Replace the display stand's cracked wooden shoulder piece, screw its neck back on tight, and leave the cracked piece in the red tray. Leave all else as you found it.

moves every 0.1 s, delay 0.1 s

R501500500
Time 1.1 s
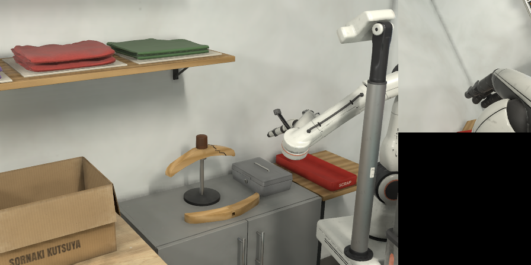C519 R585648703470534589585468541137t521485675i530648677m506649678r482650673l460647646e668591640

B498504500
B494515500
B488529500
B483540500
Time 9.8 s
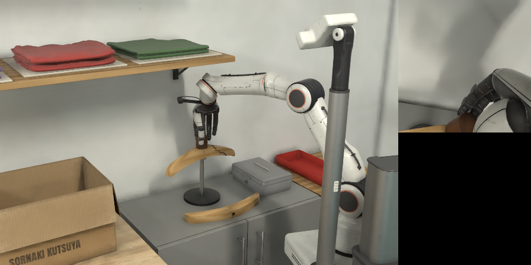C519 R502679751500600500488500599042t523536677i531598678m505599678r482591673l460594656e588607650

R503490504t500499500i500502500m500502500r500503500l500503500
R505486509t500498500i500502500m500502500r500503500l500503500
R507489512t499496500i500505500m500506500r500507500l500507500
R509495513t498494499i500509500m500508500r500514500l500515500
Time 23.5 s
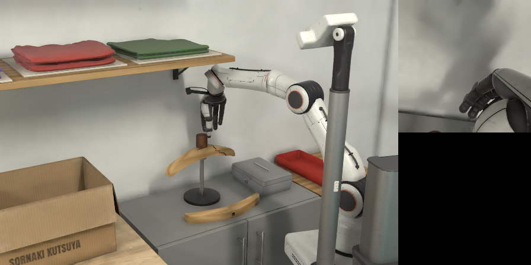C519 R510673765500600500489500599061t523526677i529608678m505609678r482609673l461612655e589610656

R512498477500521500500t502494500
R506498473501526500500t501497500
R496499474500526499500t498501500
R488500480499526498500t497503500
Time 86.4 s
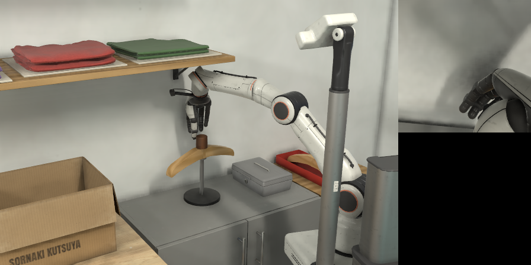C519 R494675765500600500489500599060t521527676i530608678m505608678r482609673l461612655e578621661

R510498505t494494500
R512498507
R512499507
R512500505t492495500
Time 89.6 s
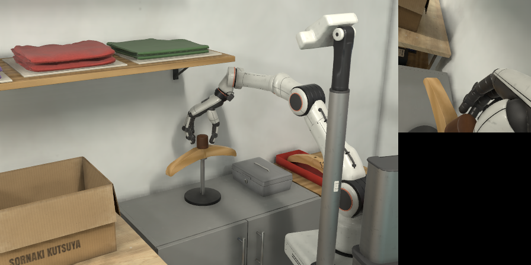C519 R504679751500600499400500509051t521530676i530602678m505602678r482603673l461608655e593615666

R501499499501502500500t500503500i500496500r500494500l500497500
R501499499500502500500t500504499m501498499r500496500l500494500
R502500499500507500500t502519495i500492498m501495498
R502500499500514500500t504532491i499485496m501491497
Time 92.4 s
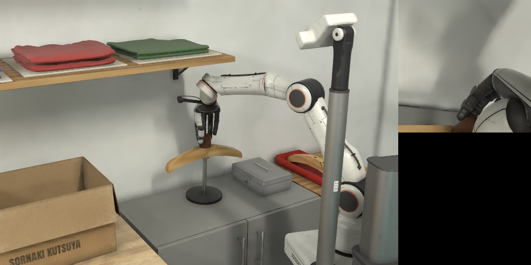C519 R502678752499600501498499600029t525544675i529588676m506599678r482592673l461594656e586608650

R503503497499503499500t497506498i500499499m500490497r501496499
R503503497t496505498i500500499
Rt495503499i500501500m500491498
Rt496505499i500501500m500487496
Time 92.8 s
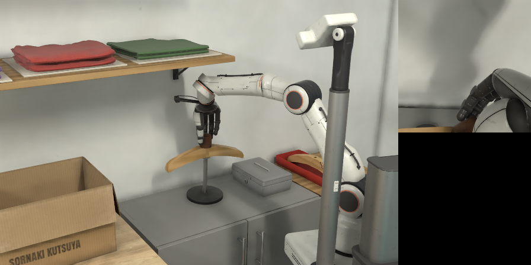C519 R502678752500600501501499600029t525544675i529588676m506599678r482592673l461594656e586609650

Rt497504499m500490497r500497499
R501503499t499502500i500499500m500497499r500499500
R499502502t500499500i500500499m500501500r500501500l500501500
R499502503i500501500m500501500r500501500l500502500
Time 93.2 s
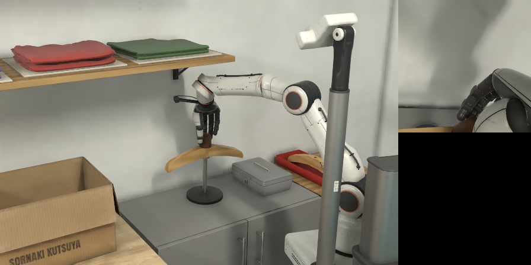C519 R502679753500600501502499600030t525544675i529589676m507602679r482594674l461594656e585610651

R500501502t500497500i500502500m500500499r500501499l500503500
R502499500499500500500t500497500i500502501m500500499r500501500l500503500
R504498500499499500500t499493501i500507501m500504500r501507500l500507500
R506498500500497500500t498486501i500515502m499510500r501512500l500516500
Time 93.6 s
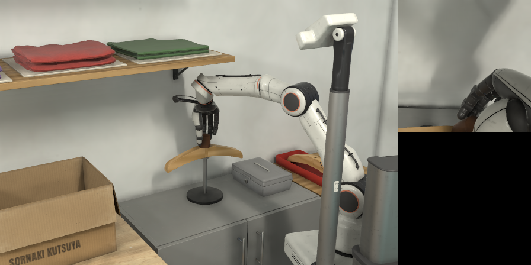C519 R502679754500600499501501600038t524539675i530592676m507604678r482597673l461598656e584611652

R507498499500495500500t498486501i500515501r500514499
R508497499500490501500t498490501i500510501m499503500
R508498500500484501500t499495500i500505500m500498499r500504500
R506498499500476501500
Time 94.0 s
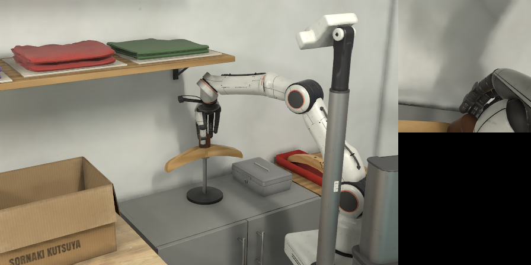C519 R504679754500600500485500599063t522525677i530607678m506611678r482610672l461612656e589607651

R504499498500470501500t499499500m500499500
R503498498500469501500
R503498499499471501500
R503498500499473502500
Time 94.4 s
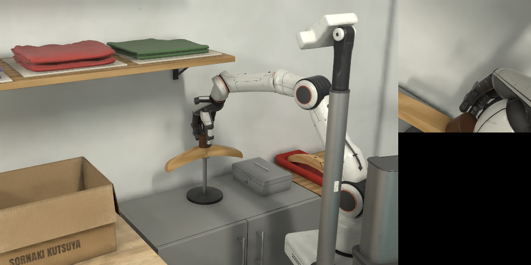C519 R505679754502600500443501582064t521524676i530609678m506610678r482610673l461612655e595605651

R502498500499473502500
R502498499499473502500
R501498499500476502500
R502498500500482502500
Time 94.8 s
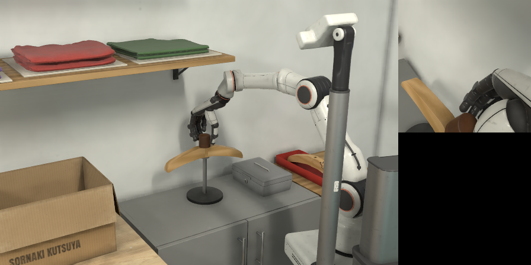C519 R506678754501600501416501554064t521524676i530609678m506610678r482610673l461612655e596606656

R502499499499489502500
R501499499499496501500
R501499499
R501499499
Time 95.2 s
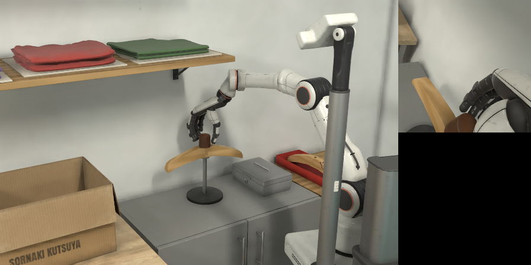C519 R506679754500600500411500545064t521524676i530609678m506610678r482610673l461612655e596608658

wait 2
R502499501500501500500t500504500i500497500m500496500r500496500l500498500
R503500502500503500500t500509500i500491500m500490500r500490500l500493500
R503500501500504500500t500512500i500489500m500488500r500488500l500490500
R502499499500503500500t500511500i500489500m500488500r500488500l500490500
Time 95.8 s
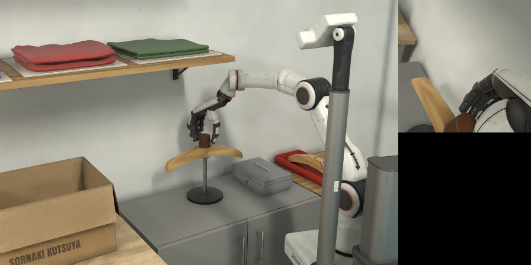C519 R506679755500600500412500548052t521530677i530603678m506603678r482603673l461608656e596608658

R501499498500502500500t500502499i500499500m500499499r500495500l500493500
R501499499500502500500t502513497i500494499m500499499
R502500499500504500500t503525493i500488497m500496498
R501500499500508500500t504530491i499485496m500493497
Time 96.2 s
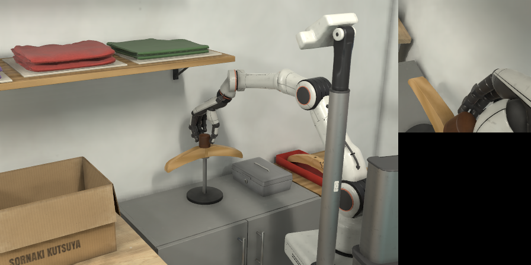C519 R506679754500600499414500552042t521535676i530599678m506598678r482596673l461599656e597607657

R501500499501513500500i499485496
R501500499501517500500t505530491i499482495m501490497r500497500l499497500
R501500500500518499500t507530492m501490498
R501500501500518499500t510530492
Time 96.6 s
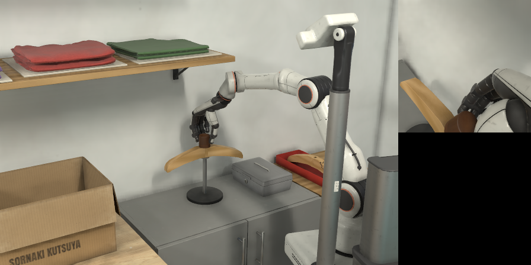C519 R506679754499600500426500568040t516537675i531598678m506598677r482595673l461597656e597605653

R501501500501515499500
R501501499501511499500
Rt513530491
hold
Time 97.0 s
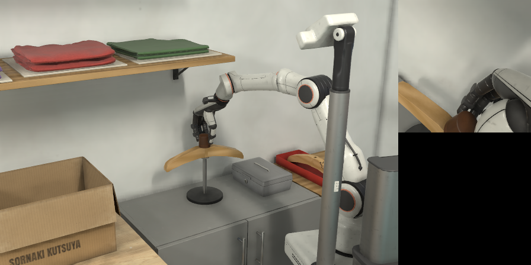C519 R506679754500600500440500580039t515537675i532598677m506597678r482593673l460596656e596604652

R501500500500502500500
Rt514530492i497483496
hold
Rt511523494i498487497m500493498
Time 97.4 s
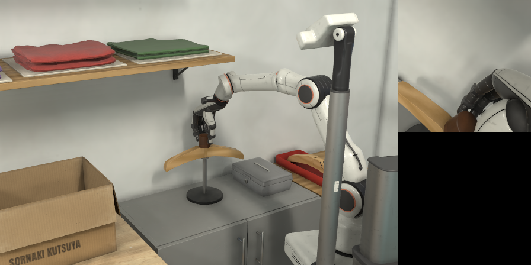C519 R506679754500600500441500581039t517537676i531598678m506597678r482593673l460596656e596604652

Rt502508498i500495499m500498499
R501499499t498500500i501500500m500501500r500501500l500501500
Rt498499500i500501500r500502500l500502500
R501498499t499499500i500502500m500502500r500503500l500503500
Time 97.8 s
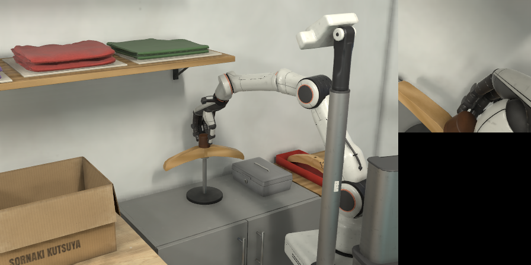C519 R506679754500600500441500581042t517535676i532599678m505598678r482594673l461597656e596604651

R501494499t500498500i500502500m500502500r500503500l500503500
R501488498500499500500t501494500i500506500m500506500r500507500l500507500
R501479498502496501500t503487500i499511500m500511500r500514500l500516500
R503471497504494503500t504488500i499511500m500511500r500514500l500515499
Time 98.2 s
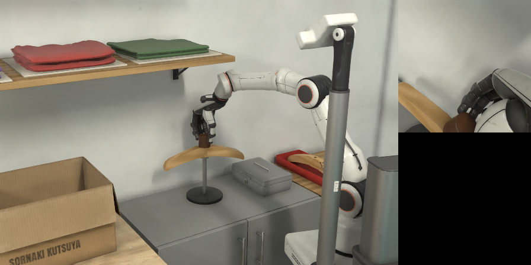C519 R506676754500600500440500580052t517531676i532604678m505603678r482600673l461603656e596604651

R511467494509495505500i499506500r500510500
R519469490513497506500t502497501
R525477488513502506500i499500500
R528486489512507505500
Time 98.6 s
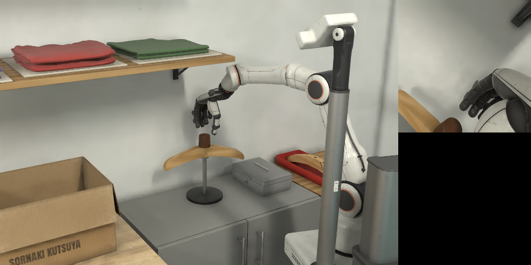C519 R510663752492599515436483575071t520520676i531612678m505612678r482612673l461616655e607596638

R529491489512510504500
R527491488511509504500
R525493489508507504500
R524495491506505503500
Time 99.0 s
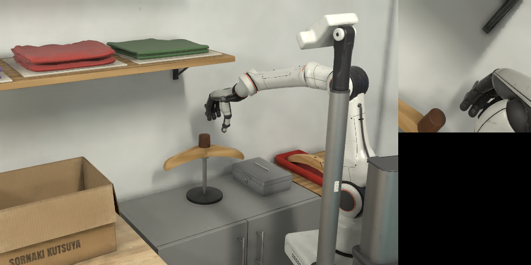C519 R522658748487593533448465578071t521520677i530612678m505612678r482613673l461616655e618592624

R523496492506505503500
R522496492506505504500
R523496492506504504500
R524496493506504504500
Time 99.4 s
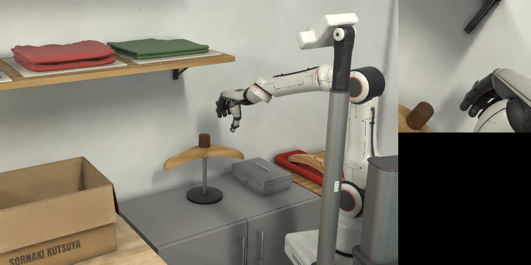C519 R531656745484589543456454577071t521520677i530612678m505612678r482613673l461616655e626591615

R525495493506503505500
R526495492505503505500
R526496492505503505500
R524496493504503505500
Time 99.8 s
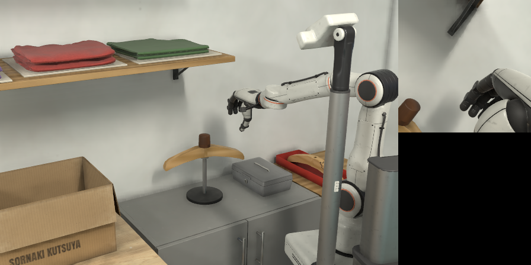C519 R542653742479583552463445575071t521520677i530612678m505612678r482613673l461616655e633592605

R522496493504502505500
R517497495503501503500
R510500498501501501500
hold
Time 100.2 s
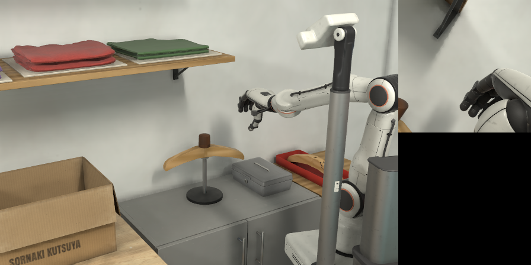C519 R550651739476579557469438572071t521520677i530612678m505612678r482613673l461616655e637593599

hold
hold
hold
hold
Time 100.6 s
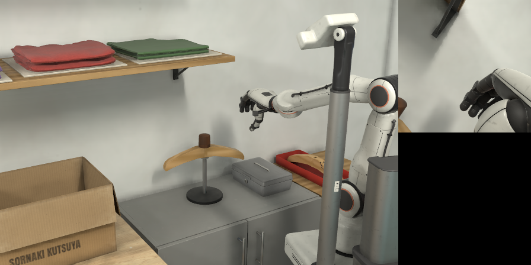C519 R550652739476579557469439573071t521520677i530612678m505612678r482613673l461616655e637593599

R500499501
hold
R501500501
hold
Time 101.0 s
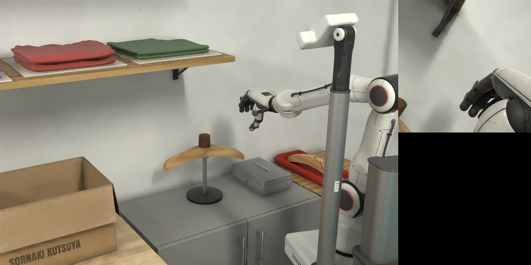C519 R550652740476579557469439573071t521520677i530612678m505612678r482613673l461616655e636593600

hold
hold
hold
hold
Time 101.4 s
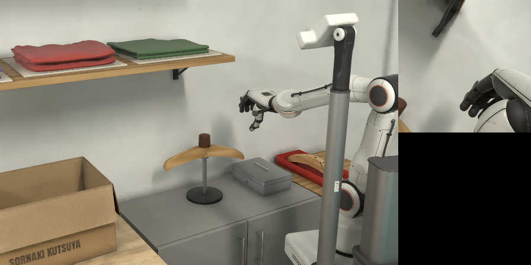C519 R550652740476579557469439573071t521520677i530612678m505612678r482613673l461616655e636593600

hold
hold
hold
hold
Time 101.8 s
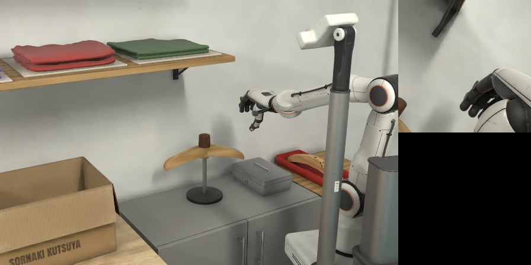C519 R550652740476579557469439573071t521520677i530612678m505612678r482613673l461616655e636593600

done
